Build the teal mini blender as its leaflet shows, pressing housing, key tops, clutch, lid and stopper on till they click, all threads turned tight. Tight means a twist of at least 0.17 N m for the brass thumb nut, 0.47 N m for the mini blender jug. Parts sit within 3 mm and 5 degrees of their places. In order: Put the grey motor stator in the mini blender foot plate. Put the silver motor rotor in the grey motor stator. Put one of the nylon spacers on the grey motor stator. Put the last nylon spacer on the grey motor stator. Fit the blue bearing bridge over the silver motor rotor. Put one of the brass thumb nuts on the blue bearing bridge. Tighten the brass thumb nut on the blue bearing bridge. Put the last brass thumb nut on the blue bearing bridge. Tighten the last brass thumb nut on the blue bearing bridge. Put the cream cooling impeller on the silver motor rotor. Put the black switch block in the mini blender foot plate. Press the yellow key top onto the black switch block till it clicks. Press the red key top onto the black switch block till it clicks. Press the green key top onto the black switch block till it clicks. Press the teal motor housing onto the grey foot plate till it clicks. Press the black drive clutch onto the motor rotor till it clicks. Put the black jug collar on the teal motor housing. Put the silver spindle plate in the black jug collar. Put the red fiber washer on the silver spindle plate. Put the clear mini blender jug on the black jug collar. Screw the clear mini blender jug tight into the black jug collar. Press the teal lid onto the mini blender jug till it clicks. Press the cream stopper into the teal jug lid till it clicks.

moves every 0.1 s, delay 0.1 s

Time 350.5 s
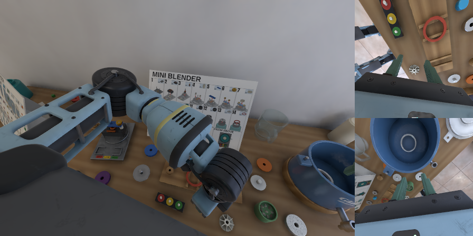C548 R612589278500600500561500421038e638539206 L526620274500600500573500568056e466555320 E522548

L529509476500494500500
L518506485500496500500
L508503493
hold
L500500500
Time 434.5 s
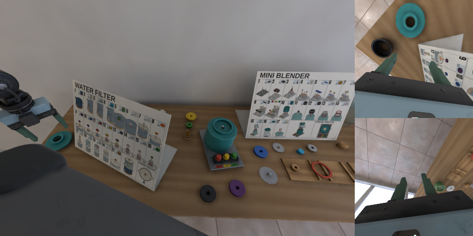C548 R674597232508600505447500585039e632543163 L384605326500600500578500562085e356544255 E522548

B500503511
B501505518
B501507526
B501508533
B501510541
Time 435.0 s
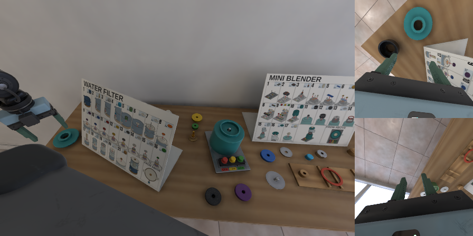C548 R674597232508600505447500585039e632543165 L384605326500600500578500562085e355544253 E522548

B501512547
B501514553
B502516559
B502517564
B501518569
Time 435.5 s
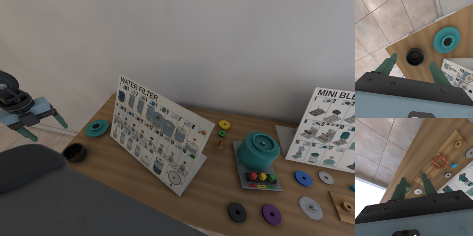C548 R674597232508600505447500585039e632543167 L384605326500600500578500562085e354544252 E522548

B501519574
B501520577
B502520580
B502521582
B501522584
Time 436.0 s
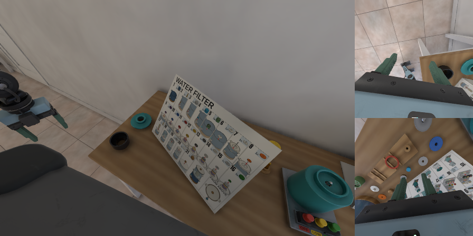C548 R674597232508600505447501585039e632543163 L384605326500600500578500562085e356544255 E522548

B501522584
B501522585
L500500500 B501521585
B502521583
B502521581
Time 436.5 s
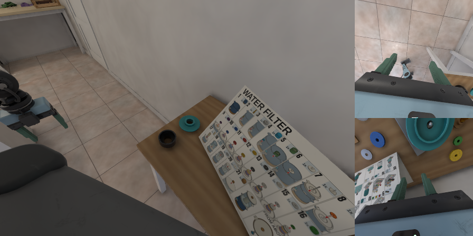C548 R674597232508600505447501585039e632543162 L384605326500600500578500562085e356544255 E522548

B502520578
B501519574
B501519571
B501518566
B501516562
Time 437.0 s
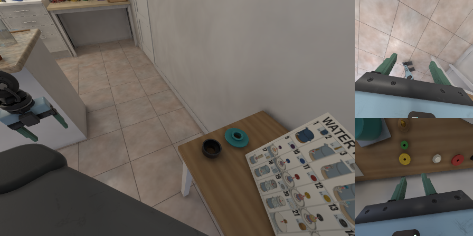C548 R674597232508600505447501585039e632543163 L384605326500600500578500562085e356544255 E522548

B501514556
B502512550
B502511543
B501509536
B500508529
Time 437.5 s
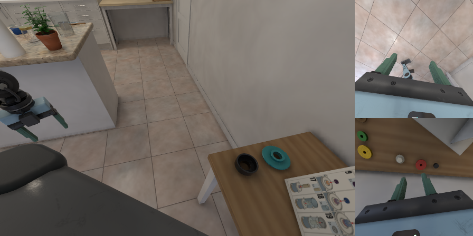C548 R674597232508600505447501585039e632543163 L384605326500600500578500562085e356544255 E522548

B500506521
B501503514
hold
hold
hold
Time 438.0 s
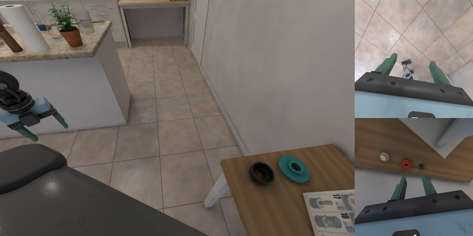C548 R674597232509600505447501585039e632543162 L384605326500600500578500562085e356544255 E522548

hold
hold
hold
hold
R501505502
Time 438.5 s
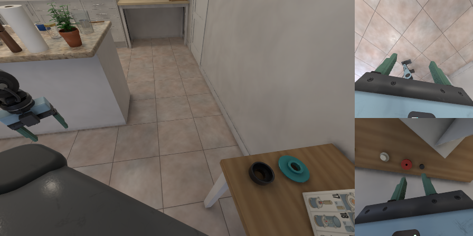C548 R674597232508600505447500585039e632543163 L384605326500600500578500562085e356544255 E522548

R502512505
R503523510
R504532515
R505539518
R506540519500499500500
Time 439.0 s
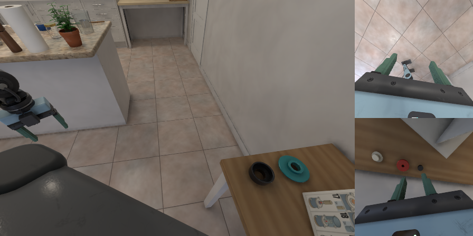C548 R676610238508600505447501585039e635544169 L384605326500600500578500562085e356544255 E522548

R506539518
R505535516
R503527512
R502516507
R501507503
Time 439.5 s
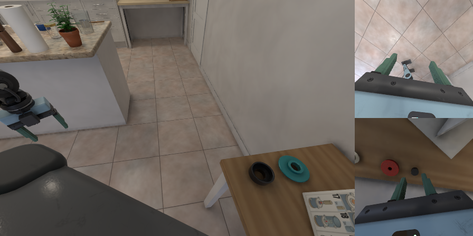C548 R678626245508600505446500584039e637548179 L384605326500600500578500562085e356544255 E522548

hold
hold
hold
R501514502501500499500
R503527503501500498500
R503530502
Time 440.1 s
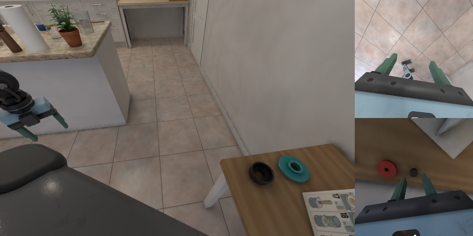C548 R679632246509599505446500584039e637550182 L384605326500600500578500562085e356544255 E522548

R503523501
R501513501
hold
R500500500
hold
R500500500500500500461
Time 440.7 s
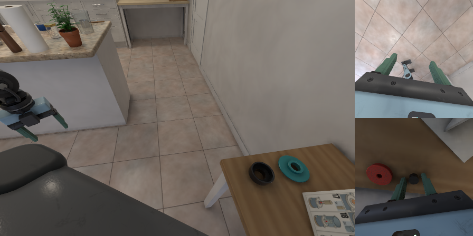C548 R679639246510599505446501584039e638552184 L384605326500600500578500562085e356544255 E522548

hold
hold
hold
R500498500
R500491500
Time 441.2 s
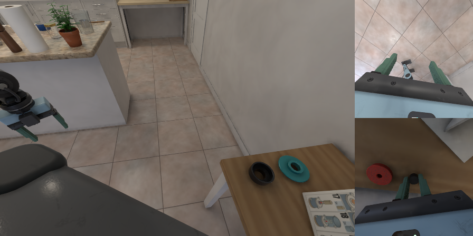C548 R679639246510599505446501584025e638552184 L384605326500600500578500562085e356544255 E522548

R499482499
R497469498
R496459498
R498451498
R499446499
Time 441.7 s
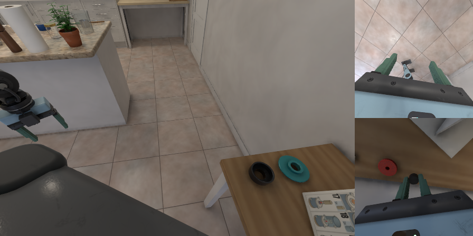C548 R678621246510599506446501584025e637547177 L384605326500600500578500562085e356544255 E522548

R499444500
R499444499500499501500
R500444499500498501500
R498445500499496501500
R491448505498495501500
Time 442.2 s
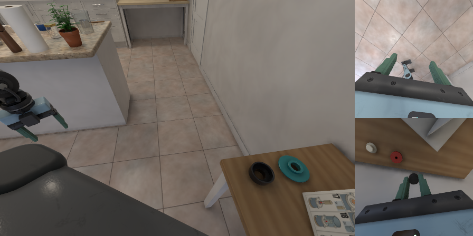C548 R678591246509599506444500583025e636543175 L384605326500600500578500562085e356544255 E522548

R482452511498495502500e503492512
R471460518499495502500e503491514 Le501497500
R462469524499495502500e504494516
R456478527498495502500e504496519
R454481528499495502500e504495522
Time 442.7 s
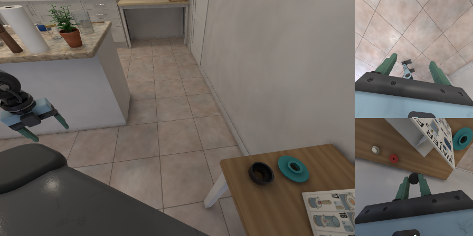C548 R664572254506600504437500578025e638541181 L384605326500600500578500562085e356544255 E522548

R454485528499495501500e503495523
R453489528498494502500e503495526
R452490529499495502500e501493529
R452491529499495502500e500494531
R452493529499495502500e499494534
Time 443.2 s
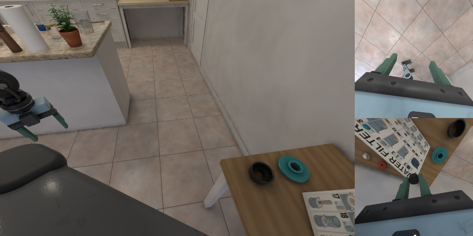C548 R636564271503600502429500571025e638537198 L384605326500600500578500562085e356544255 E522548

R452495529498495502500e497494536
R453495529499495501500e495492537
R455496527499495501500e492486534 Le500499499
R466497521499496501500e493488524
R478499513e495493516
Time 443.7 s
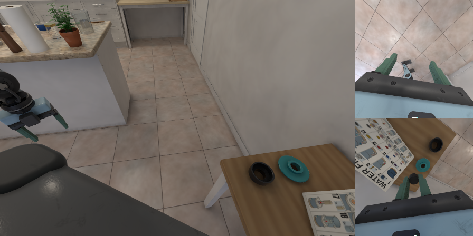C548 R613562285501600500423501564025e635531216 L384605326500600500578500562085e356544255 E522548

R490500506500499501500
hold
hold
hold
hold
B499498497
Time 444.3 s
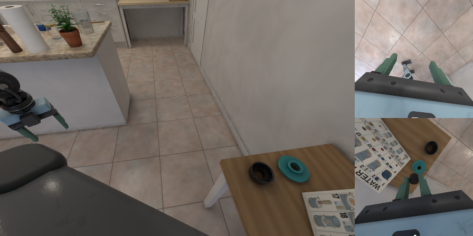C548 R610562287500600500423500564025e635531218 L384605326500600500578500562085e356544255 E522548

B498495492
B496492487
B494488481
B492485476
B491482470
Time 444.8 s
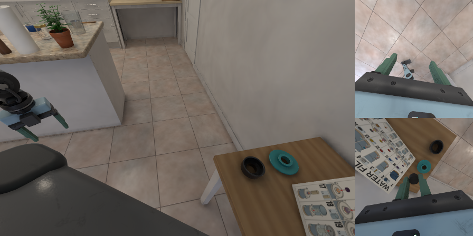C548 R610562287500600500423500564025e635531218 L385605326500600500578500562085e356544255 E522548

B489479466
B488476461
B486473457
B485471453
B484469449
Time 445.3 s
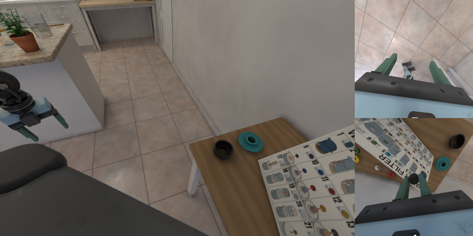C548 R610562287500600500423500564025e633531222 L384605326500600500578500562085e354544254 E522548

B483467446
B481465443
B481464441
B480463439
B480462439
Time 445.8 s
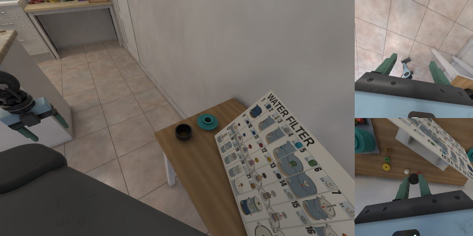C548 R610562287500600500423500564025e632531223 L384605326500600500578500562085e353544254 E522548

B479462438
B479462437
B479462436
B480462438
B480463439
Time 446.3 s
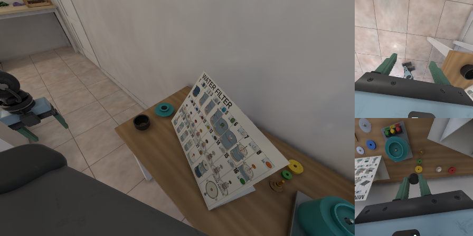C548 R610562287500600500423500564025e634531218 L384605326500600500578500562085e356544255 E522548

B481464441
B482465443
B482467446
B483469449
B485471452
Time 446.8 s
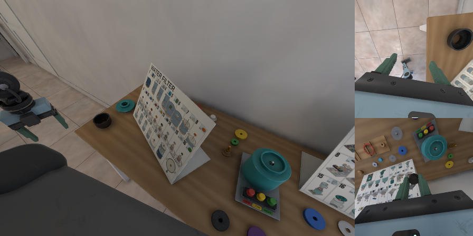C548 R610563287500600500423500564025e634531218 L384605326500600500578500562085e356544255 E522548

B486473456
B488475461
B489478465
B491481470
B492485475
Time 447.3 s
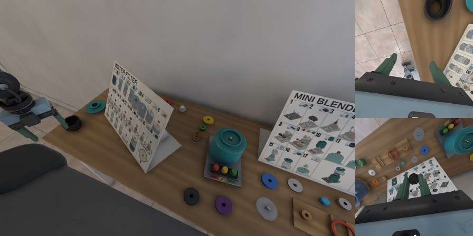C548 R610563287500600500423500564025e634531218 L384605326500600500578500562085e356544255 E522548

B494488481
B496491486
B498495491
hold
hold
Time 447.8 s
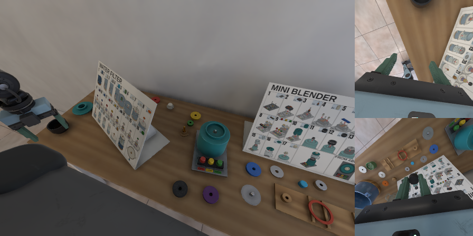C548 R610563287500600500423500564025e634531218 L384605326500600500578500562085e355544255 E522548

hold
hold
hold
R494501504500499500500
R486503509
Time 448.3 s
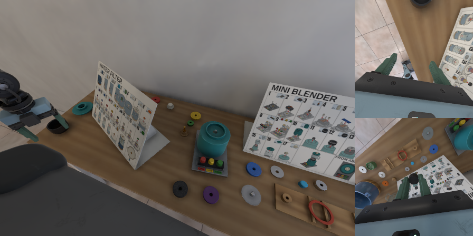C548 R609563288500600500423500563025e634531219 L384605326500600500578500562085e356544255 E522548

R474506516501497499500
R465508522501496499500
R459509525501495499500
R457510527502495499500
R457512527502495499500e482498533
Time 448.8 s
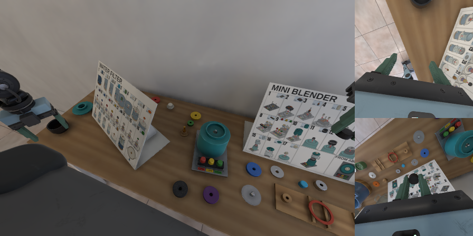C548 R591567299502600502418500557025e628531234 L384605326500600500578500562085e356544255 E522548

R457512527502495499500
R457513527502495499500
R458515526502495499500
R459516526502495499500
R458516526502494499500
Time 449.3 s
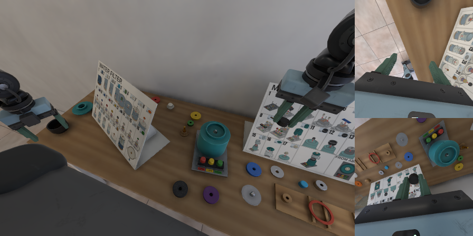C548 R570573312503600505414501550025e618531249 L384605326500600500578500562085e356544255 E522548

R459519526502494499500
R460521525502495500500
R461524524502495500500
R463527523502495499500
R469532520502495499500e473512517
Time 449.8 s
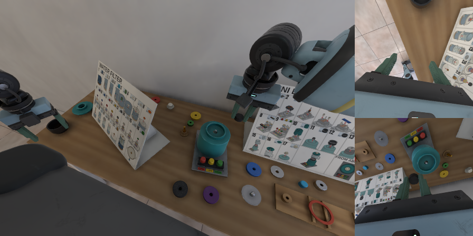C548 R547586327504600508409501540025e597537267 L384605326500600500578500562085e356544255 E522548

R476535516502496499500
R487529509502497500500
R495520504501498500500
R500510501
hold
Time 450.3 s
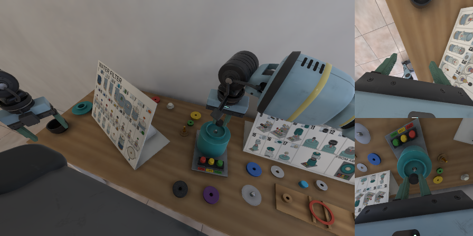C548 R540599331505599510407501536025e591543271 L384604326500600500578500562085e356544255 E522548

R500500500
hold
R500502500
R499512502
R498522503500500501500
R499521503
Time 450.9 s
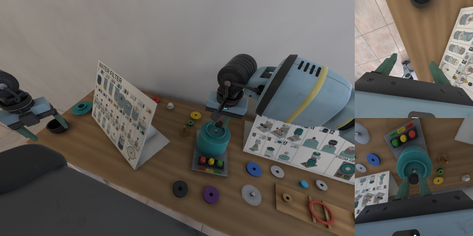C548 R540601331505599510407501536025e591544271 L384605326500600500578500562085e356544255 E522548

R500514501
R500511500
R500513500
R500514500
R500513500
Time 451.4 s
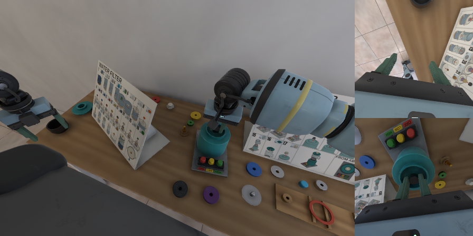C548 R539610332504599510407500536025e590549271 L384605326500600500578500562085e356544255 E522548

R500516500
R501520500
R501521500
hold
R501519498
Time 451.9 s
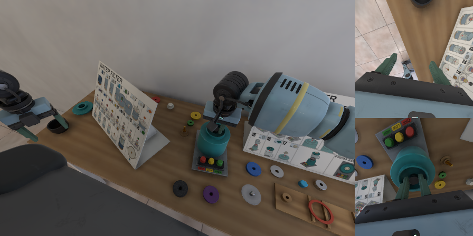C548 R539611333504599512407499536025e590550272 L384605326500600500578500562085e356544256 E522548

hold
R501517498
R501512498
R501506498
R501500498
R501495498
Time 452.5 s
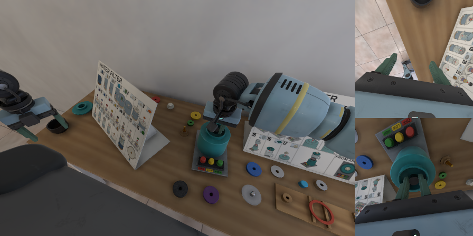C548 R539611332504599512407500536025e590549271 L384605326500600500578500562085e356544255 E522548

R501494499
R500495499
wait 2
R500499499
R500501499500500499510
R500501499500500499508
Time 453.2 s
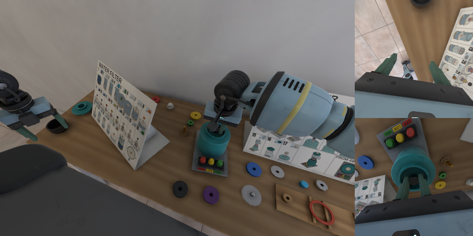C548 R539611332503599511407499536025e590549271 L384604326500600500578500562085e356544255 E522548

hold
R500501500499500500500
hold
hold
hold
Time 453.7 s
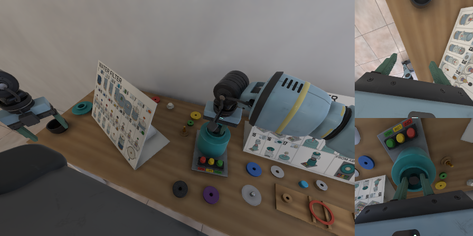C548 R539611332504599510407500536033e590549271 L384605326500600500578500562085e356544255 E522548

R500492499 L496503504500500500508
R501484498 L491506510
R507479494 L482510518
R515480488499500500500 L475515525
R528484479499500501500 L471517530
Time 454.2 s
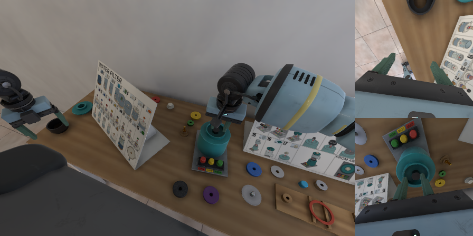C548 R542603329504599510407500536033e594545269 L377609333500600500578500562093e357544260 E522548

R539490472498500501500 L470518532
R545496468498500501500 L469518533501499501500
R545499468498500501500 L469519533
R545501468497500501500 L469518532
R545501468e534498463 L472516529
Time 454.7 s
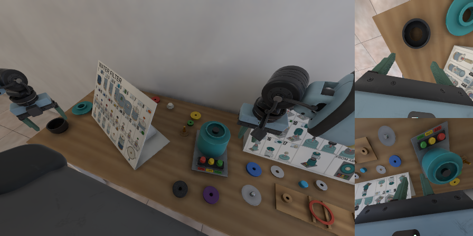C548 R565600313502600507407499536033e616544253 L361618350500600500578500563093e362545276 E522548

R545502467498500500500e532497460 L479512521
R545503467498500500500 L487507513
R545505467497500501500 L494504506
R544504468
R544504468498500501500 L500500501
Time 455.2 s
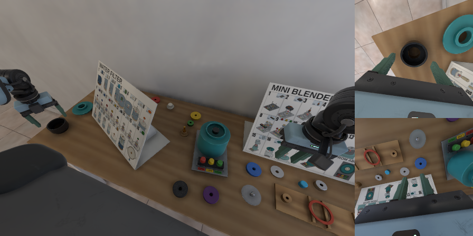C548 R589602295501600504407500536033e631545230 L355623357500600500578500563093e366547284 E522548

R545505468498500500500
R544505469498500500500
R541505471498500501500e510498459
R531504478
R520503486499500500500
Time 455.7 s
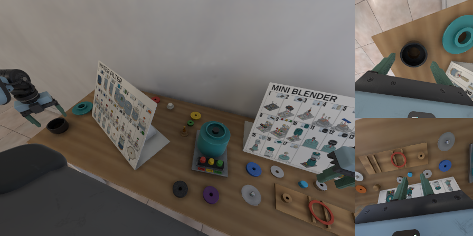C548 R609604280500600501407499536033e637545211 L355622357500600500578500563093e366546284 E522548

R509501494
hold
R500500500
hold
L500501500
L500507500
L499513500
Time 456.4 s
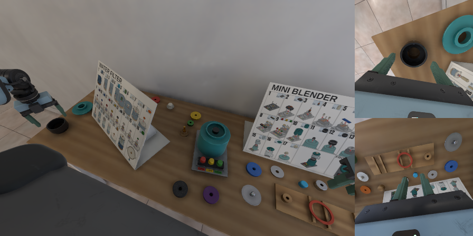C548 R613605278500600500406500535033e638545206 L355623357500600500578500563093e366547284 E522548

L499516500
L500517500
L500517499
L500516499
L500510500
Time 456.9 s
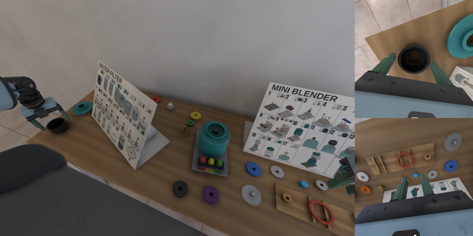C548 R613605278500600500406500535033e638545206 L355631357500600500578500563093e368549287 E522548

hold
hold
hold
L500499500500500500493
hold
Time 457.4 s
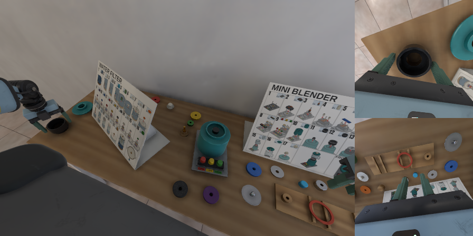C548 R613605278500600500406500535033e638545206 L355633357500600500578500563086e368549287 E522548

L500500500500500500493
hold
L500500500500500500493
hold
L500500500500500500493
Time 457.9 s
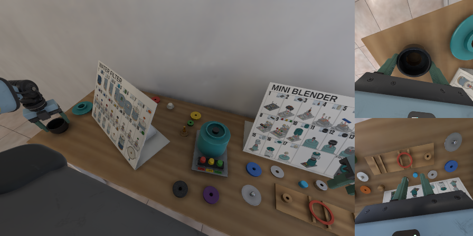C548 R613605278500600500406500535033e638545206 L355633357500600500578500563078e368549287 E522548

hold
L500496500
L500488500
L500476500
L500464500
L505458493
L512461479
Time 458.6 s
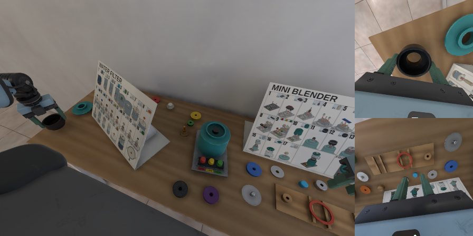C548 R613605278500600500406500535033e638545205 L355623357500600501578500563078e366547284 E522548

L520466468
Re500500499 L529470464e484499461
L536474466e488503466
L540477468
L542479470499500499500
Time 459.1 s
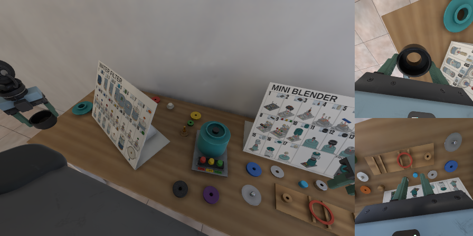C548 R613605278500600500406500535033e638545206 L369604340499600501578500563078e357545263 E522548

L544480471
L546480473
L548481476e499501498
L549482478e501503505
L550483480
